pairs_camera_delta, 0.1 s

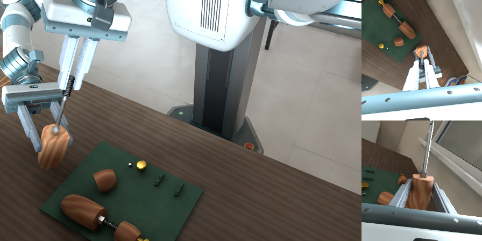R -286 48 709, 51 75 -42, -75 15 -65, 57. L -209 -74 594, -42 65 63, -82 3 -58, 15. Base. Camera 748, 1 -67 -74

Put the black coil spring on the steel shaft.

R: position x=+0 y=+0 z=+0 grip=-10 | L: position x=-3 y=+4 z=+4 rotation rx=-0.1 ry=-0.1 rz=+0.1 grip=-3 | base forward=+0 left=+0 turn_left=+0.0
